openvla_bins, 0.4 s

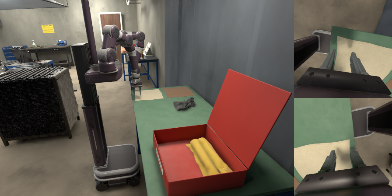R -89 -37 1536, 5 92 39, -99 9 -10, 46. L -113 -111 1709, 4 92 39, 99 -9 11, 48. Base. Camera 631, -4 -92 -40

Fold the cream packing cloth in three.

124 134 136 128 128 128 125 124 137 127 128 128 128 129 128 128 128
